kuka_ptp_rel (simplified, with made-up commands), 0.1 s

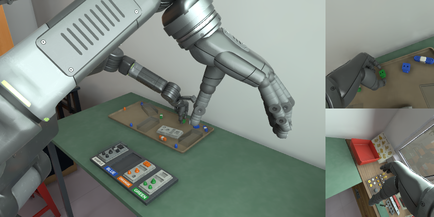R joints 120 32 -78 75 -101 93 -138, 581 -179 472, 0 0 -100, 100 0 0, 96, tips 15 -12 123, 21 106 124, 4 106 125, -13 107 122, -28 104 102. L joints 83 75 -108 82 46 -62 103, 448 621 25, 1 4 -100, -30 -95 -4, 21, tips 15 -22 124, 15 -72 126, 6 -44 74, -10 -40 66, -21 -39 59. Torso joints 253. Base. Camera 529 -522 661, -14 88 -45, 99 14 -3

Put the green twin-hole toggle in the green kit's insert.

L: GRIP(21.5)
